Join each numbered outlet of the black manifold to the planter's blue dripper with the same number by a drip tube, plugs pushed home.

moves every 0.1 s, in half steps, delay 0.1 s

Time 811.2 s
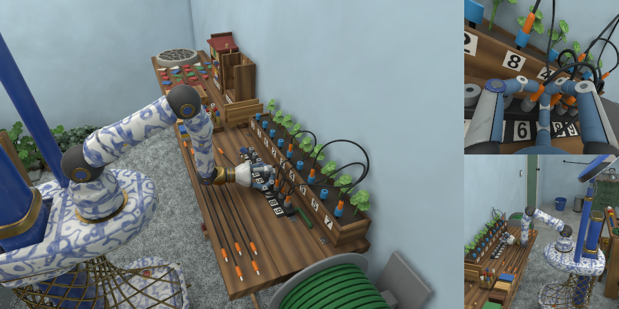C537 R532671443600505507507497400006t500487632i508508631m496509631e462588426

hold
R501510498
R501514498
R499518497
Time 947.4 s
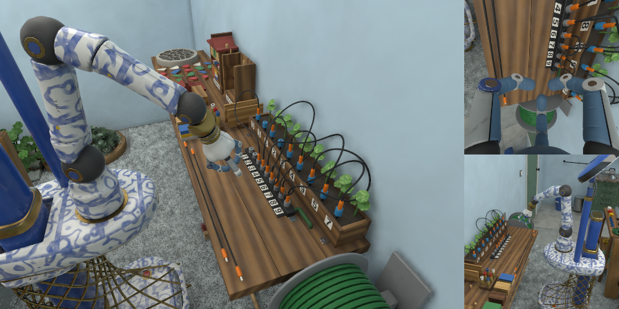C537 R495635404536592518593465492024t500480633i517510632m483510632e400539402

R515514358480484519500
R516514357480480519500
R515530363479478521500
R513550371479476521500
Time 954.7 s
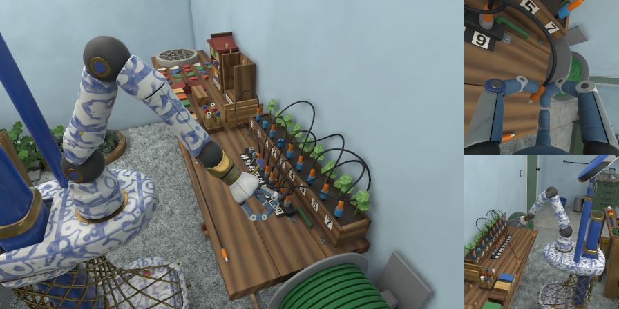C537 R521657388570567475505461408007t500487632i508508631m496509630e430549401

R473502625506504492500i481485481
R469504625505502494500
R468506627505502494500
R467506624506502492500
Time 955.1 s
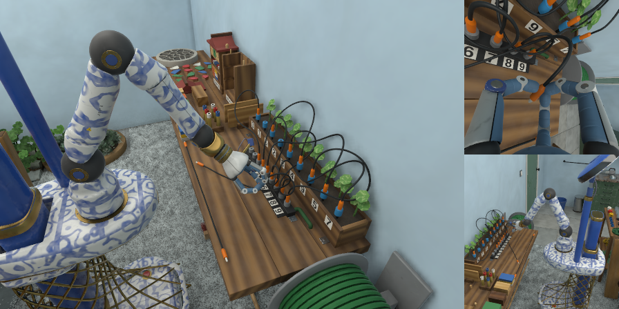C537 R515657414574563476501465407007t500487632i508508631m496509630e429549411

R467506624508502493500
R467506624507502495500
R469506625505502494500e512520550
R471506626506500492500e515526552
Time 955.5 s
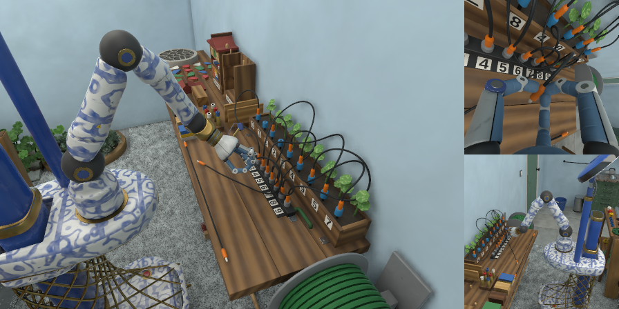C537 R509658441576561478497469405007t500487632i508508631m496509630e429551422

R478508620507500490500
R489512606511500481500
R503516586518498471500
R514520564522492459500t500521484i478484477m518483478
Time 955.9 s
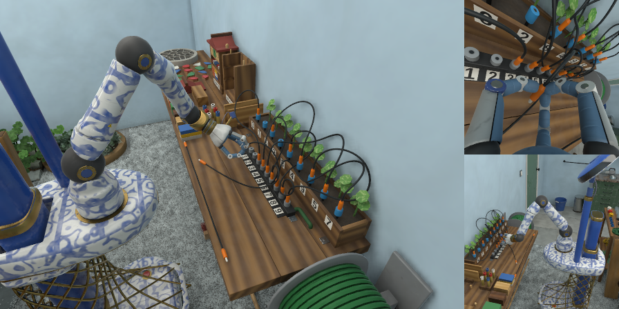C537 R505660464582553481493476403007t500487632i508508631m496509630e433558434

R521520548522486453500t500523481i476482473m520482474
R527522540520480450500t500525479i474481469m522481470
R533522533515478450500
R534524530509480453500
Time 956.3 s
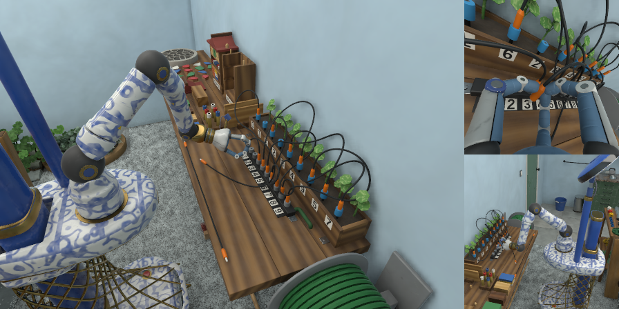C537 R511663475597525496498493400006t500487632i508508631m496509630e439570446

R534522525505484462500
R530518517502490477500
R523514511
R513506506t500524481i475482472m521481473
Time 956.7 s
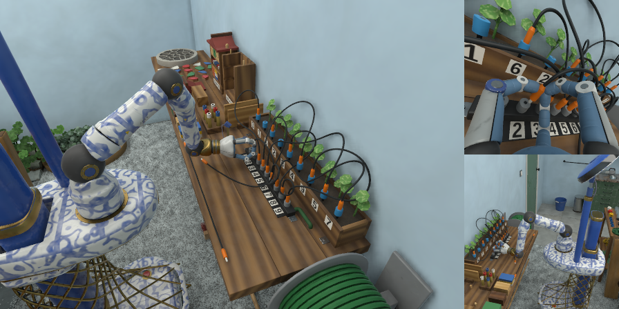C537 R517667481600503506506496400006t500488632i508509631m496509630e446586454

Rt500521484i479483477m518483478
R501500498t500519486i481485480m516484481
hold
hold
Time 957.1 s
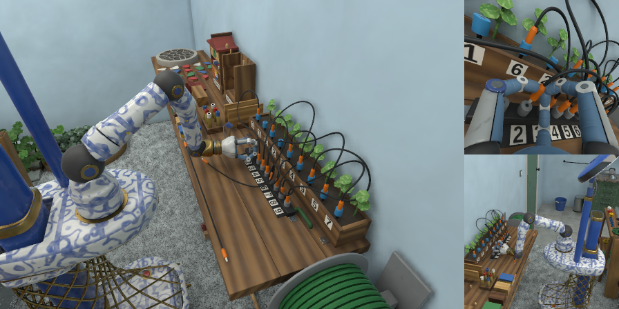C537 R519667481600503506506496400007t500487632i507509631m496509631e446588455

hold
hold
hold
hold
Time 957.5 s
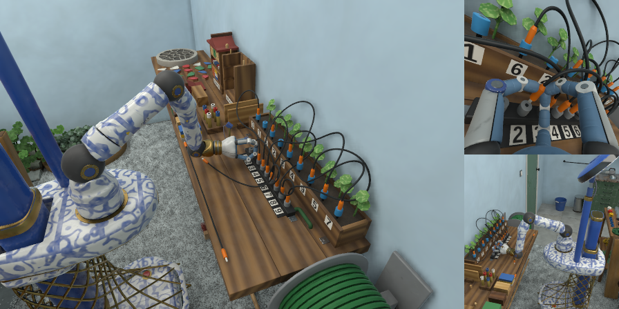C537 R519667481600503506506496400007t500487632i507509631m496509631e446588455

hold
R497502501
R495506502497500501500
R495510502
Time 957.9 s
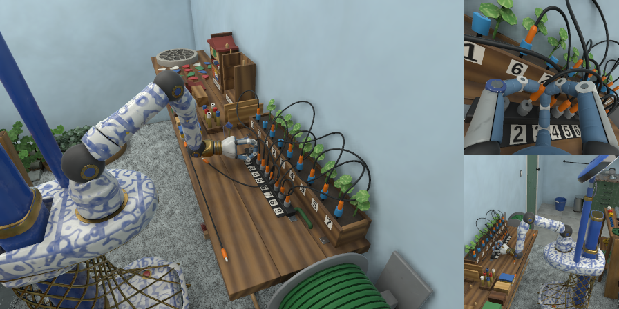C537 R518668481600503506506496400007t500487632i507509631m496509631e446588455

R500510500497500501500
R505508498
R504508497
R500508500
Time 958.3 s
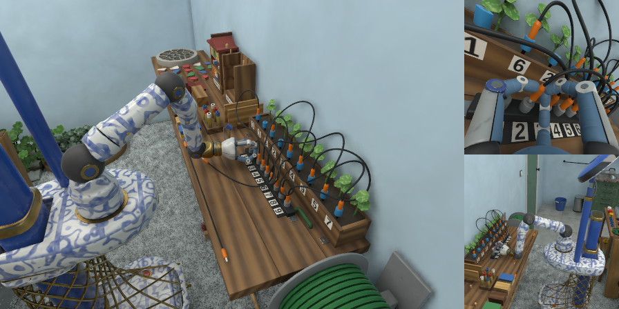C537 R518670481600504506506494400007t500487632i507509631m496509631e447590455

R500508500t500521484i479483477m518483478
R500510500t500523481i476482473m520482474
Rt500525479i474481469m522481470
R500506500
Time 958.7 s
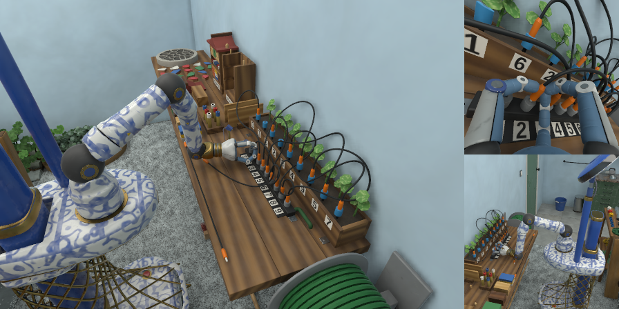C537 R518671481600504506506494400007t500487632i508509631m496509631e447591456

hold
hold
R500510500
R500514500
R498518499
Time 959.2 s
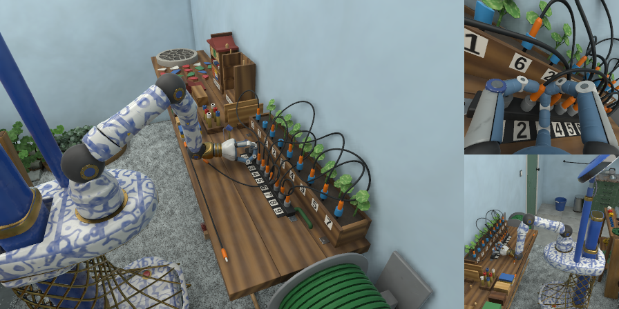C537 R518671481600504506506495400006t500488632i508509631m496509631e447591456

R499522497
R499524497
R501522498
R501524498
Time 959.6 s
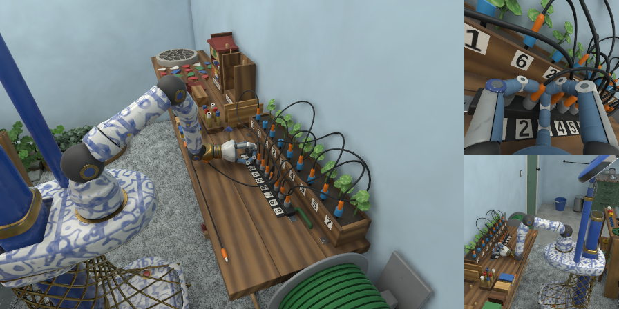C537 R518673481600503506506495400006t500487632i509508631m497509631e447593457

R501528498
hold
hold
hold
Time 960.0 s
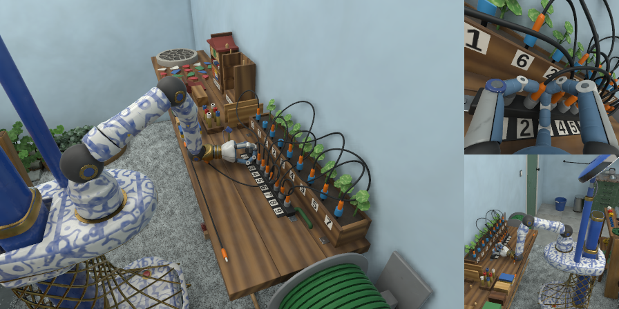C537 R518673482600503506506495400007t500487632i510508631m498509631e448594457

R502512496
R502500496
R502498496
R502498496
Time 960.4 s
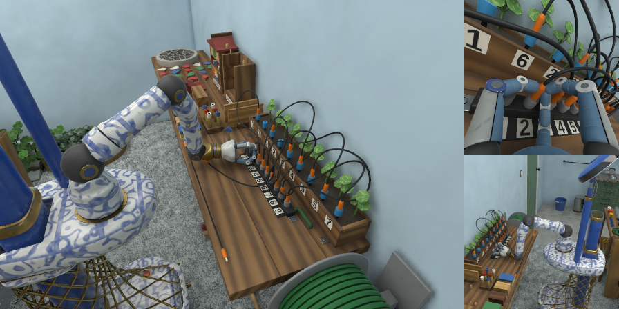C537 R518673482600504506507495400006t500487632i509508631m497509631e447592456

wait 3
R502498496
hold
hold
Rt500523481i475483472m520484473
Rt500512490i487489486m510491487
Rt500498498i503498498m494500499
R501500498t500493500i509502501m488504501
R501500498t500493500i511503502m486504502
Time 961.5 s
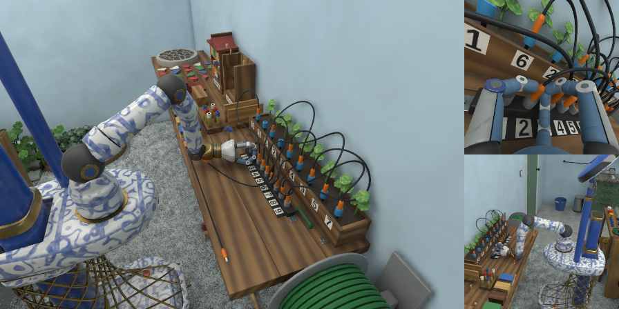C537 R518672481600504506507494400007t500486632i508508631m496509630e447592456

Rt500494501i510503503m486503503
Rt500498501i505501502m493500502
Ri500500501m494499502
R489500499t500501500m494498502
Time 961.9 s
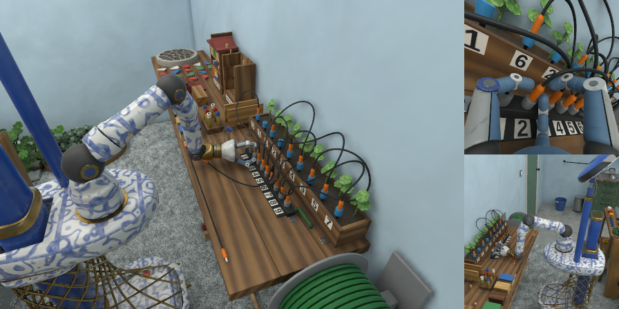C537 R518672481600504506506494400025t500478633i519510633m485512631e447592456

R476498500
R456494499i499500499m495498502
R441490498499500502500t500501500m500500501
R432482498492498516500m502500500
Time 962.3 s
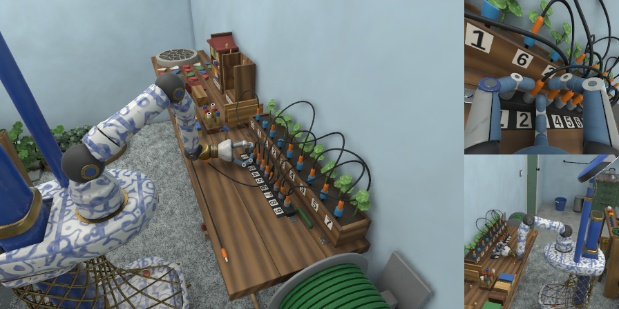C537 R513672481600504506507494400026t500479633i518510633m480510633e446590457

R432478498487496536500m503501499
R437470501490498548500
R442466505496502554500
R453462511504510555500
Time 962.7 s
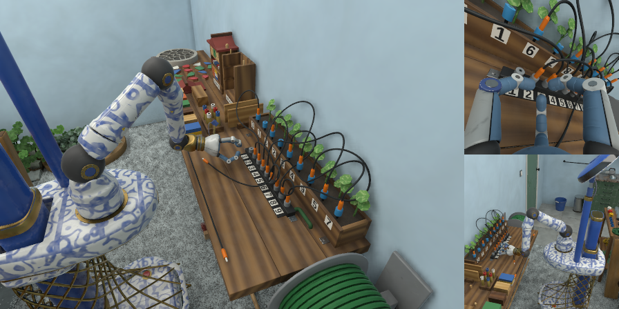C537 R499668481596526507510489401024t500480633i517510632m482510633e439574451

R460460514512518554500
R464464516515524552500
R464470516519528549500
R464476514520530547500
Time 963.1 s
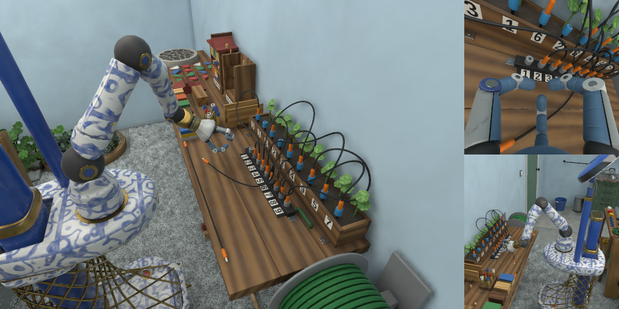C537 R490661482581559500501498400024t500480633i517510632m482510633e429557438

R464482511519532544500
R463486509519534543500
R463490509519536543500
R461492508518538542500
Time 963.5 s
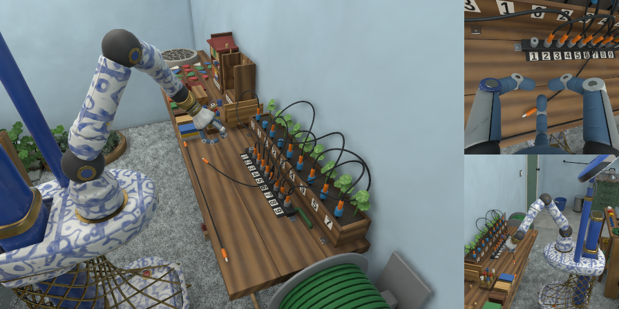C537 R481658484558581493477508403024t500480633i517510632m482510633e426552432

R458494509517538544500
R454496507517536544500
R451500505519536543500
R446504507520538541500
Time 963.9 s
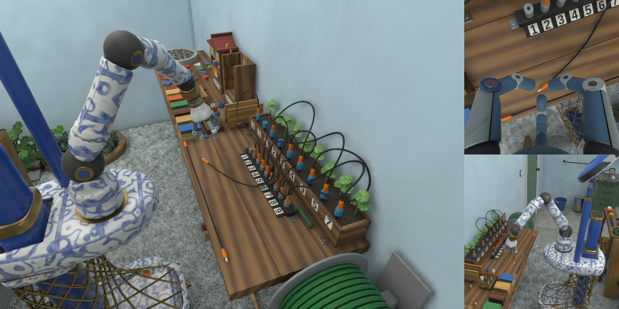C537 R471658486529595492450508414024t500480633i517510632m482510633e430553427

R443508508519536540500e531510468
R446516507516530532500e537516469
R456526503511522523500e535518477
R472530502e529518490
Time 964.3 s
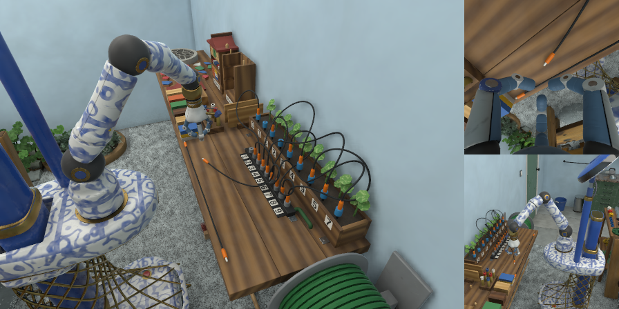C537 R458660487503600501429503430024t500480633i517510632m482510633e435554421

R488528501502502505500e526516497
R498518499501500503500e516512499
R500506500
hold
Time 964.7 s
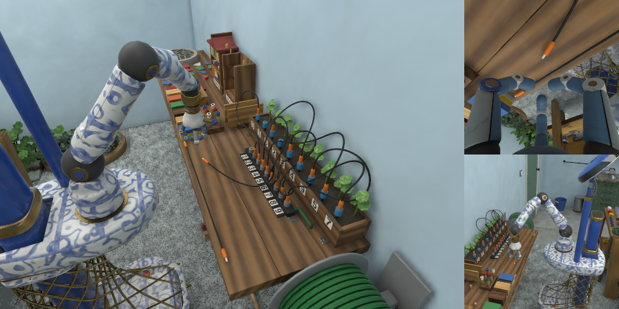C537 R454665488497600503426500433024t500480633i517510632m482510633e440557420

hold
R507512495500502500500
R516528485499502502500
R524542478498502504500
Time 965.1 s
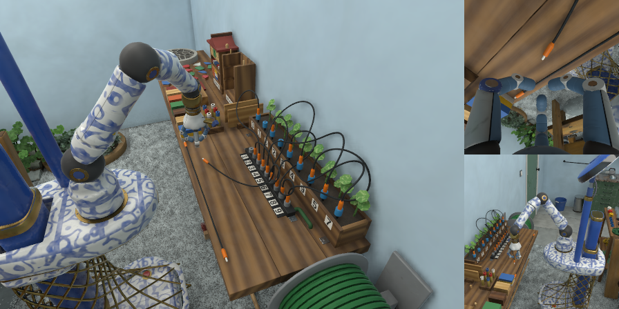C537 R455667487497600504425500434024t500480633i517510632m482510633e440558420

R531552473496502503500
R531558473496504503500
R526558475
R518552482
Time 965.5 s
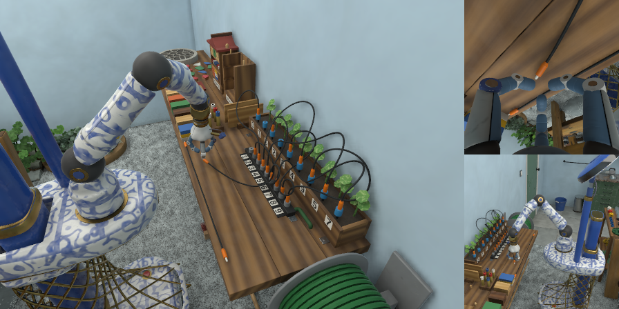C537 R461678482494600502424496435024t500480633i517510632m482510633e447563420

R510544489
R504534495
R501522498
R500510500
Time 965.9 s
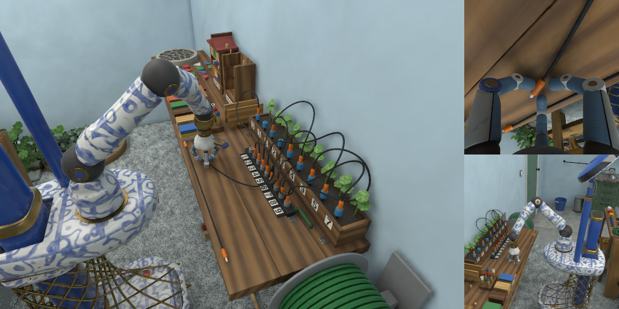C537 R463687480494600502424496435024t500480633i517510632m482510633e451568421

R500504500
hold
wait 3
R497500501
R497502501
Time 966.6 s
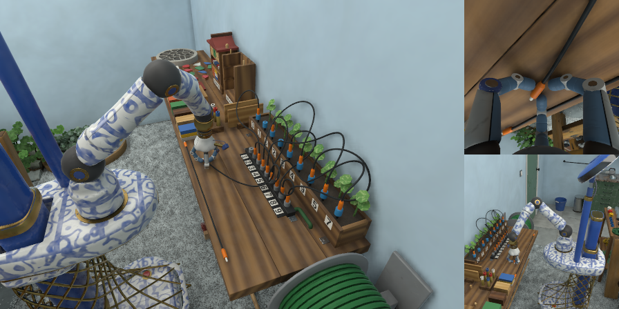C537 R463688480494600502424497435024t500480633i517510632m482510633e451569422

Rt500502500i498499500m502499500
R500502500t500505500i496498500m504497500
hold
Rt500504500i496498500m504497500
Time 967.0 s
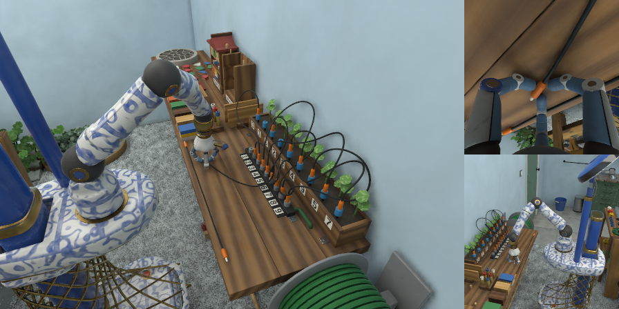C537 R463688480494600502424497435021t500482632i516509632m484510633e451569422

Rt500499500i500499500m501499499
Rt500501498i498498498m503498497
Rt500503497i495497496m506496495
Rt500505497i494496496m506496496
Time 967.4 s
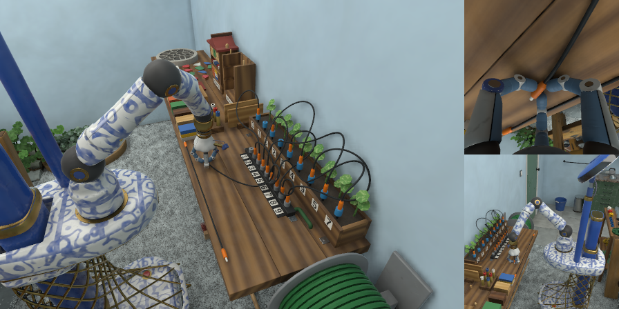C537 R463688480494600502424497435017t500483632i514508632m486509632e451569422

hold
R500502500t500505498m503497499
Rm502497499
Ri497496498
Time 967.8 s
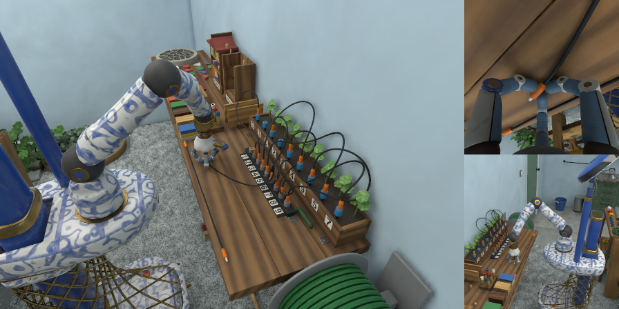C537 R463688480494600502424497435012t500484631i511508631m489508630e451569422

Rm501496499
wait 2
R500488500t500511493i490491491m509492493
R502472501t500519486i480486480m518486482
R504450500501494494500t500524481i474484471m526484471
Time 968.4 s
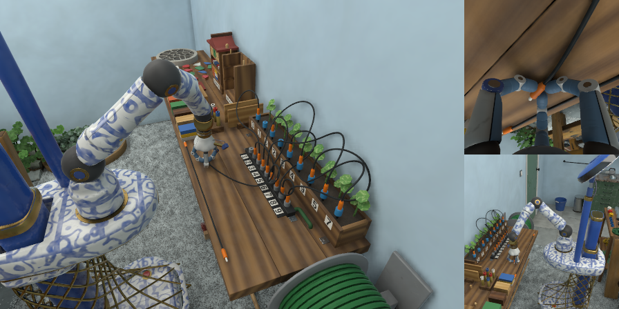C537 R463687480494600502424497435011t500485631i510507630m490507630e451569422

R506432501502488486500t500522483i476484475m522485475
R505412503503480479500t500519488i482486482m516486482
R508394502503476475500t500516490i484487484m514487485
R517382502502472472500t500518488i482486482m515486483
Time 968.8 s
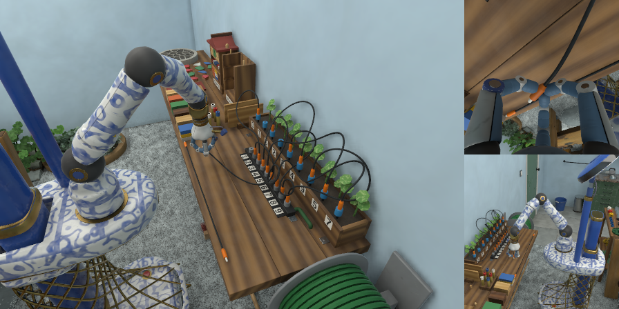C537 R465671480505600504431506428007t500486631i507508629m495508629e443560418

R523378502500468471500t500520485i480484478m518485479
R537382502497466474500t500522483i478483474m520483475
R548386501494468475500t500523482i477482472m521483473
R562392501489468477500
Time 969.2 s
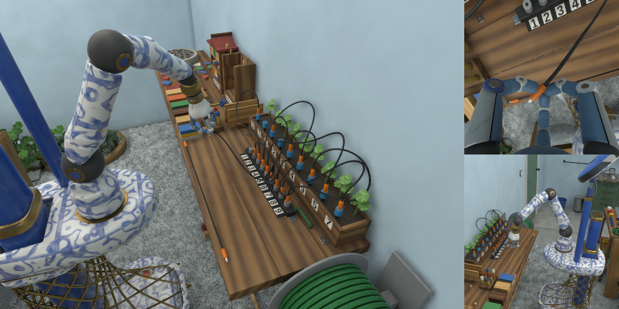C537 R471646481524597507452518414007t500486631i507509630m495508629e428548412

R571396501483468476500i477482473
R577400501478470476500
R577402501475472477500
R577404501473474478500
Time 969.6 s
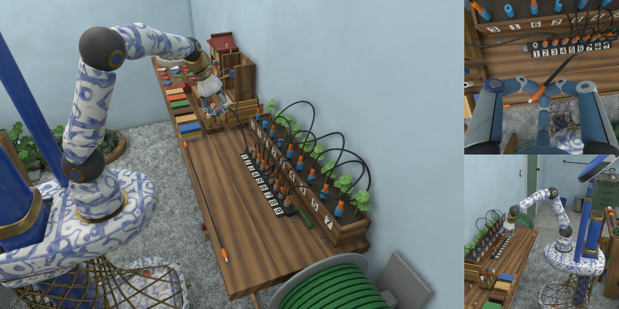C537 R486624481538592502476512404007t500487631i507509630m495508629e424546410

R578404500469476476500
R580406500467478475500
R577406501466482475500
R579404502465486472500
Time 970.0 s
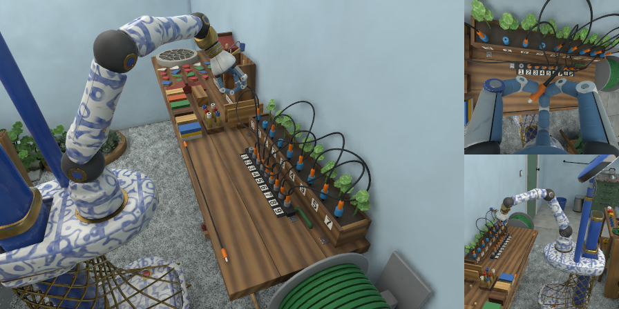C537 R503603481553585491493493400007t500487631i507509630m495508629e429549415

R579402502466488470500
R579404502469490467500
R580416500474492467500
R580466496478494472500
